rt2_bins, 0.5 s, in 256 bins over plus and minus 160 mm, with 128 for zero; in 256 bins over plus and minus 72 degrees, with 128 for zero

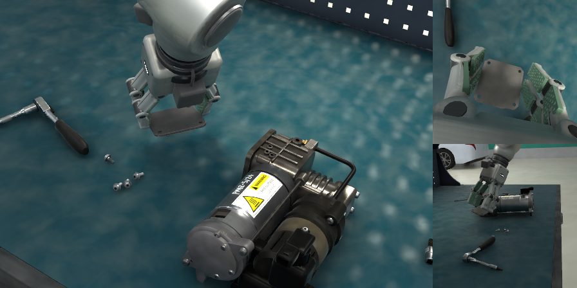R 567 601 97, -3 55 -83, 99 14 6, 69. Camera 475 -115 576, 17 78 -61, 98 -19 3

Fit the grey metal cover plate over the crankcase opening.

0 150 112 147 64 112 164 111
